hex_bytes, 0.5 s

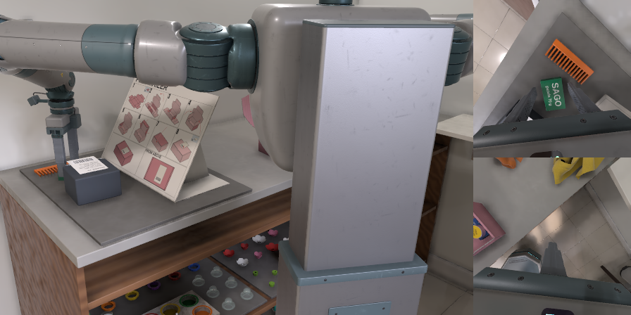R 592 362 1530, 0 100 0, 99 0 -12, 0. L -484 499 1230, 0 100 0, 3 0 100, 82. Base. Camera 1381, 1 35 94, 100 -2 0

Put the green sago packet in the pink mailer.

800800800800800800FFF8057FC82180D7F87FF68D800800800
